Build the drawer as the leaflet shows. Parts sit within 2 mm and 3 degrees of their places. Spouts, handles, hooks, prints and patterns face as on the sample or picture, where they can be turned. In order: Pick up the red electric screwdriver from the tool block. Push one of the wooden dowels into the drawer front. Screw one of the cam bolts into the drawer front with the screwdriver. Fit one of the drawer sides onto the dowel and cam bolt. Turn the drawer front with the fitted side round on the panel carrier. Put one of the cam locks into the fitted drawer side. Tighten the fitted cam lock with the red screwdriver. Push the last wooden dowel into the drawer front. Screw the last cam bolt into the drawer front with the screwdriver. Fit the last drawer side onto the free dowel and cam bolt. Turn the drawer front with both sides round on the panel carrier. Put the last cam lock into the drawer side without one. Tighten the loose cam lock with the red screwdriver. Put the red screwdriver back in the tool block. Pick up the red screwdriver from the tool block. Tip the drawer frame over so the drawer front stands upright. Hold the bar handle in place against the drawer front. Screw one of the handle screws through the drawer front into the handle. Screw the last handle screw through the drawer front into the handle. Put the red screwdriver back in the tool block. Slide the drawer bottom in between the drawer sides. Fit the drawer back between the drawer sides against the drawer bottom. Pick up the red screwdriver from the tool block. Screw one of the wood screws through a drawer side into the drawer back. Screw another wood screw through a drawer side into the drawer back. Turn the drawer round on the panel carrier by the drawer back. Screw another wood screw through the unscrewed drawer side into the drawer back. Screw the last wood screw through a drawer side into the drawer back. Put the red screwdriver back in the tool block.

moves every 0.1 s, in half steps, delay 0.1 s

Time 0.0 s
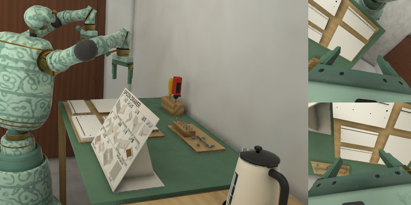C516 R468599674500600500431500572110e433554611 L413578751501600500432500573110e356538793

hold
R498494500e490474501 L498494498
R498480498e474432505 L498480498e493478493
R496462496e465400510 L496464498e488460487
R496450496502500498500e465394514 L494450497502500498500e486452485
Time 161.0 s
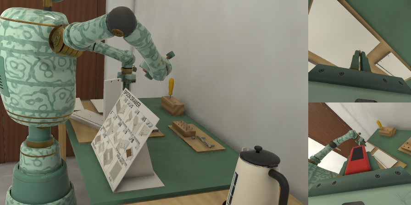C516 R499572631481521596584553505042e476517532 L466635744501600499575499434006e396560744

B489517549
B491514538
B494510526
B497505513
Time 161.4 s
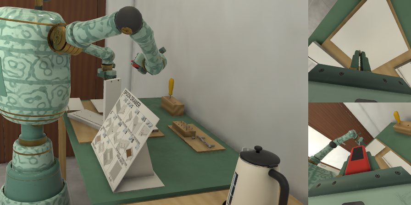C516 R488572653466521592583553518042e480517551 L438635759501600499584498446006e369560749

hold
hold
hold
hold
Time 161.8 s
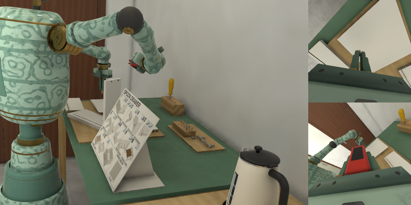C516 R486572656464521591582553520042e481517554 L434635760501600499585499448006e365560749

L496500498
L492502483500506500500
L484504463500512500500
L475508446500518500500
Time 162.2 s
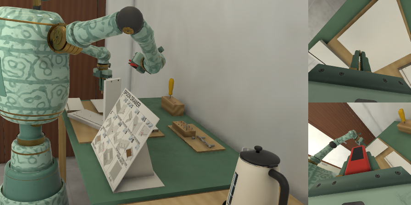C516 R486572656464521591582553520042e481517554 L433636758501600499584499445006e363560750

L469510433500522500500
L464510419500526500500
L459510411498530502500
L457510408498532502500
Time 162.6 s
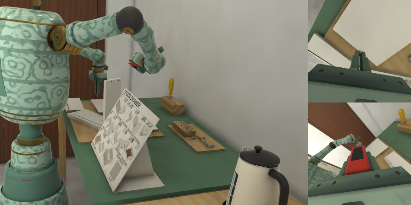C516 R486572656464521591582553520042e481517554 L427637745501600500575499434006e358560752

L457510408500532500500
L455510408500532500500e492504501
L455512408498530500500
L457514412498528502500
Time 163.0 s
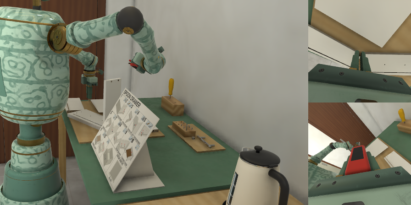C516 R486572656464521591582553520042e481517554 L418640725501600500557500418006e355562752

L458516414500526502500
L463514425500522500500
L468514439500518500500
L476512454500512500500
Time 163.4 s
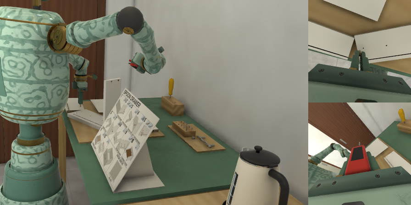C516 R486572656464521591582553520042e481517554 L408643706500600500539500408006e357566750

L483508467500508500500
L490504481
hold
hold
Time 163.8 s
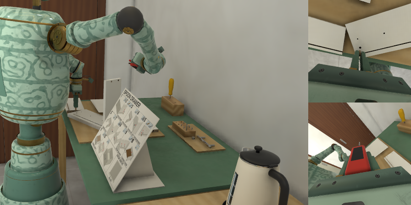C516 R486572656464521591582553520042e481517554 L405645700500600500534500406006e358568749

hold
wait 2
L506510503
L511522505500500498500
L508522503
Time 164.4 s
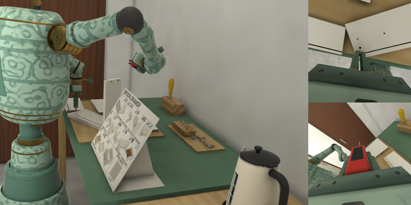C516 R486572656464521591582553520042e481517554 L406646700500600500534500406006e358568749

L502514500
hold
L498506498
hold
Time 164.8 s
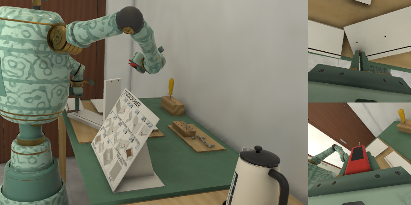C516 R486572656464521591582553520042e481517554 L407649701501600500534500406006e358570748

hold
L498502500
L498498500
L500500500
L500504500
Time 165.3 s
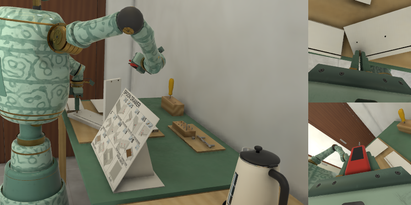C516 R486572656464521591582553520042e481517554 L407649701501600500534499406006e358570749

L498506500
hold
hold
L498502498
L498498496
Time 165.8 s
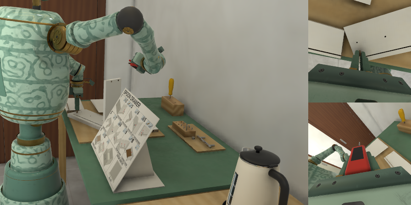C516 R486572656464521591582553520042e481517554 L407649701501600500534499406006e358570749

L498500496
L498504496
L498506498
hold
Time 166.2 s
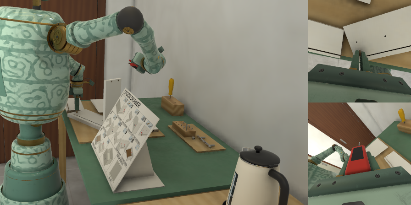C516 R486572656464521591582553520042e481517554 L407649700501600500534499406006e358571748

hold
L500504500
L500508500
L498510498
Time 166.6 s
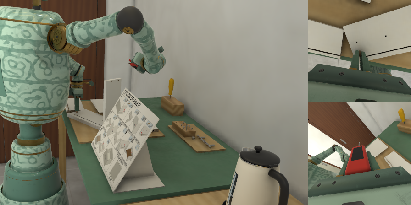C516 R486572656464521591582553520042e481517554 L407650700501600500534499406006e358571748

L500510498
L500510498
L500508500500500500510
hold
